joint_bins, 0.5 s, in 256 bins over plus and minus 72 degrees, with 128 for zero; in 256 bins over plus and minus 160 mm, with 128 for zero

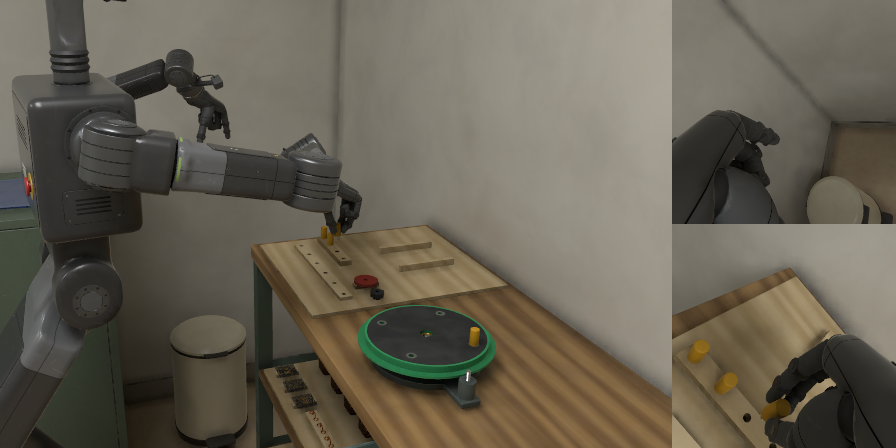R joints 79 13 -91 81 -134 67 -113, 557 32 86, 0 0 -100, 98 18 0, 9, tips 14 34 125, 24 58 126, 6 56 125, -10 41 61, -22 40 56. L joints 22 77 -6 123 54 -94 61, 399 436 221, 0 0 -100, -84 -54 0, 72, tips 15 12 123, 16 -106 124, 6 -44 74, -10 -40 66, -21 -39 59. Torso joints 355. Base. Camera -197 -1320 668, 45 82 -35, 88 -48 3

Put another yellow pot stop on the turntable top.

133 153 131 157 129 144 144 0 128 128 128 128 128 128 128 128 128 128 129 127 128 128 128 128 128 128 128 128 128 128 192 128 128 128 128 128 128 128 128 128 128 128 128 128 128 128 128 128 128 128
